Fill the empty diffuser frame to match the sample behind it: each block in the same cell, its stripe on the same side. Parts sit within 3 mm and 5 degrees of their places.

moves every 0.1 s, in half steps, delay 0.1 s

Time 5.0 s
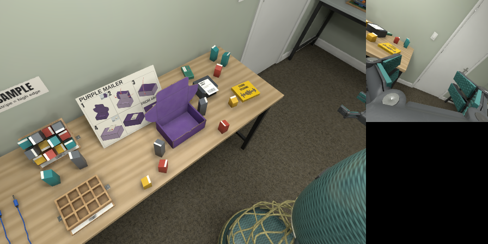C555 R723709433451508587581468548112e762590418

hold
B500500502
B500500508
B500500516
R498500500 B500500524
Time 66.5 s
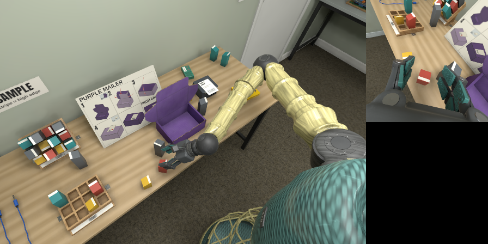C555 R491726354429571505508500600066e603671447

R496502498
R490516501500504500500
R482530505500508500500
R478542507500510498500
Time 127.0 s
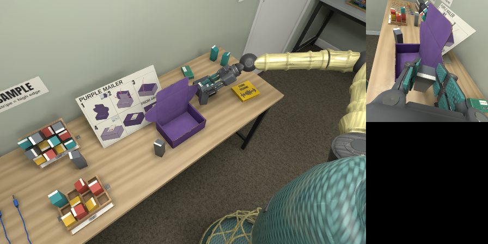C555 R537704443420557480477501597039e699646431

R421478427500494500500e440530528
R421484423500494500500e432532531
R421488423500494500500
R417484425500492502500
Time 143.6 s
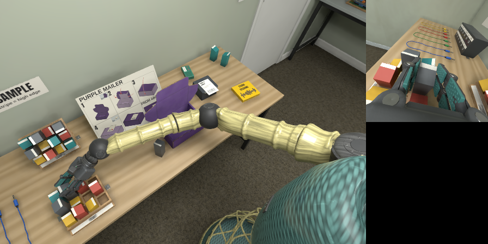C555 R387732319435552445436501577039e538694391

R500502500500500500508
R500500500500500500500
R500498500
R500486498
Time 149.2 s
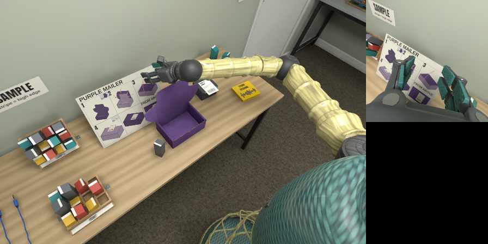C555 R473672434429552548557501582065e625668443

R576510587500534498500e550500503
R576510585500532498500
R574510585502532500500
R576508587502534500500
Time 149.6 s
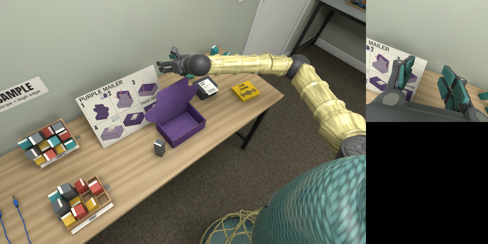C555 R490674453443552563575501567065e636668444

R576510585500534498500e540498499
R574510585500532498500e536502498
R576510587500532498500e536498498
R576510585500532500500e534496498
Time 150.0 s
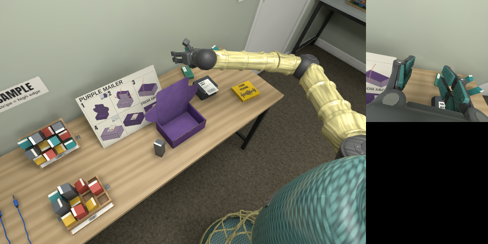C555 R506676472460552575588500547065e646667444

R576514583500534500500e532496498
R573520581502532498500e524502496
R571530582502532498500
R569542578500530500500
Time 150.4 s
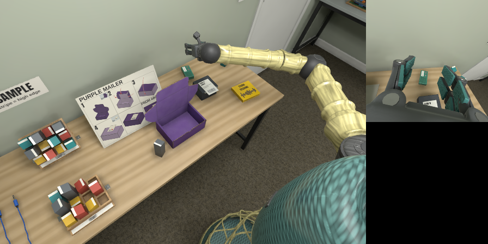C555 R522680490479552583597500525065e654666443

R569548576500530500500
R567552576500530498500
R565552574500528498500e510516495
R567550574500528500500e508518495
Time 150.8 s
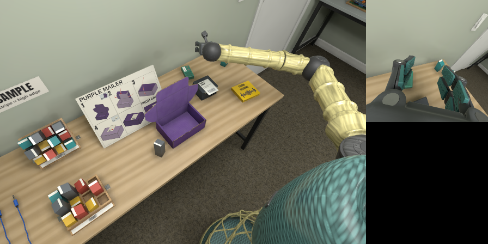C555 R537691507498552585600500503065e658667443

R567552572500528500500e504516496
R567550572502528500500e498512498
R567552572502528500500e496514498
R567552574500528500500e490516499
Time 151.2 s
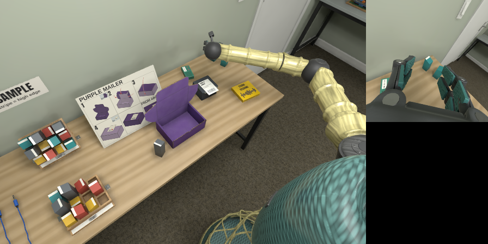C555 R552702524515552584598500482065e659670442

R567550574500528500500e484516499
R565550572500528500500e478516499
R565550570500528500500e474518500
R563548570500528500500
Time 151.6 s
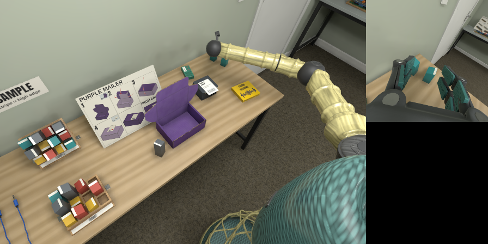C555 R567713540533552579592500461065e656674441

R556544560500524498500
R545538549502518498500
R528530532502512500500
R513522515500506500500
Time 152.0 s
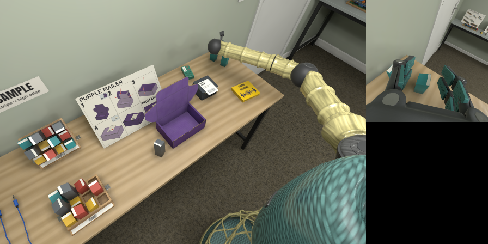C555 R578722553546551572584500446065e650676441

R504514504500502500500
R500508500
R498504498
R498500498
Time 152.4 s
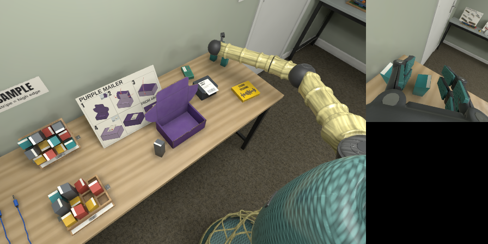C555 R580725554548551571583500445065e648678441

hold
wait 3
R498496496
hold
hold
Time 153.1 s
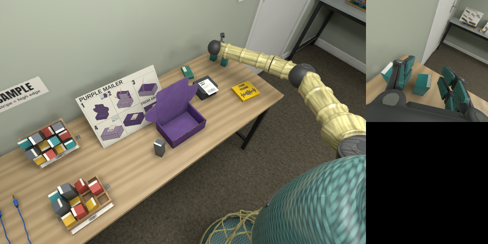C555 R579725554547552571583500445065e648678441

hold
R511516509500502502500
R519536519
R517546515500502500500
R506544506e489524493
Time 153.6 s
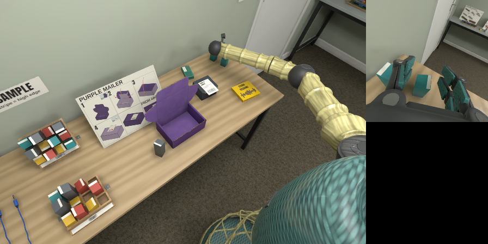C555 R582729556548552571583501444065e647679441

R502538500
R500532498
R498516498
hold
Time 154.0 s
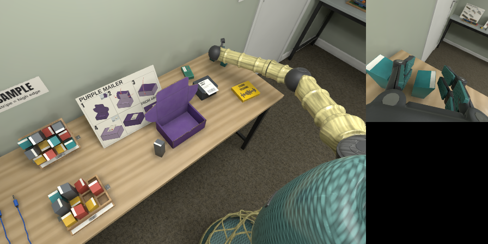C555 R582738557548552571583500444065e645683440

R500498498
R502498498500500500464
hold
R500498498
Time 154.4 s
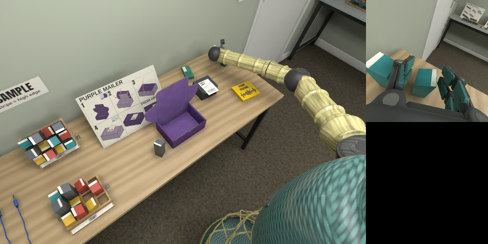C555 R582739557548552571583500444063e644683440

hold
hold
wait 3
R498478498
R492456495500498500500
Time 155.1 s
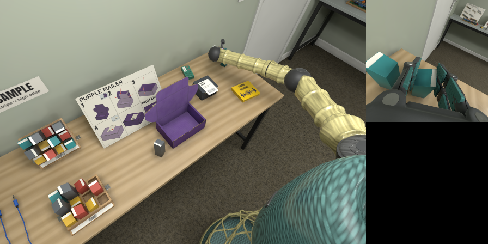C555 R583739557548552571583500444039e645683440

R474444478500492502500
R453446461500486500500
R439446450500480500500
R428446443500476500500e520488503
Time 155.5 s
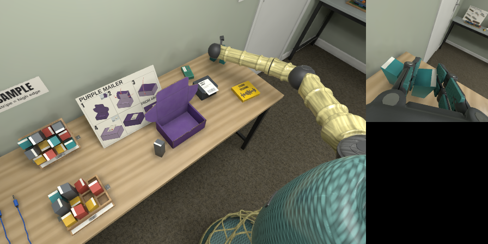C555 R577729553544552573586501449039e649679441

R426444439500474500500
R426444439500474500500
R428444439500474500500
R428446437500474500500
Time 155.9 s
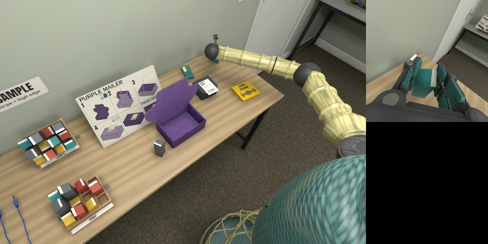C555 R562718540529552580594501466039e653676441

R432448438500476500500e504490502
R436450440500476500500e500494502
R445458450500480500500
R457466463500484500500
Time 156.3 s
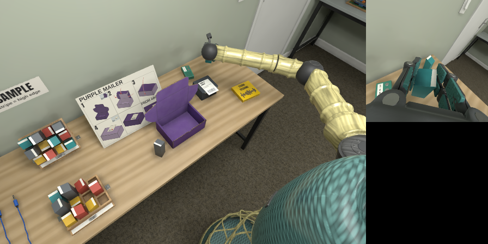C555 R547707527514552584599501483039e654673442

R477482479
hold
R498500498
hold
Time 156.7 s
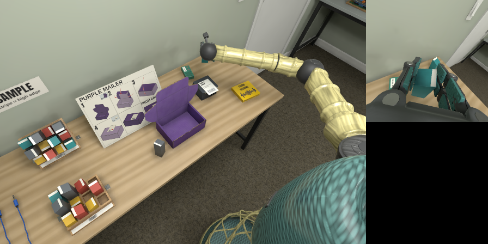C555 R542702522508552585600501490039e654672442

hold
hold
R478480475500490500500
R455462453500482500500
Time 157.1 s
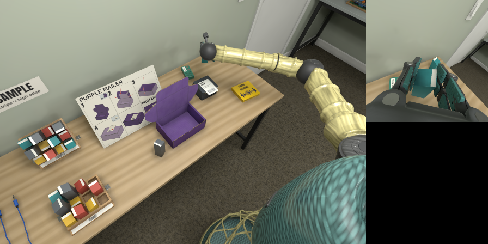C555 R541702522507552585600501491039e654672442

R438448438500478500500e490492503
R431442430500474500500e488492503
R429442426500472500500e486492503
R431446426500472500500
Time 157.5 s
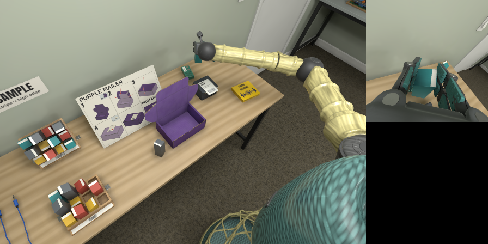C555 R528691508492552585600501509039e652670443

R431452424500472500500
R429454420500470500500
R429460418500470500500
R428462416500470500500e476496504
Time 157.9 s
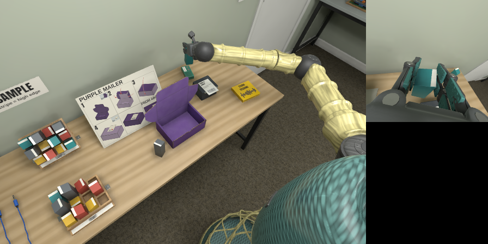C555 R513681492474552581595500530039e648667444

R430464414500468500500e472500502
R432464414500468502500e474498502
R432462414500470502500e468492502
R432464414500470500500e464492502
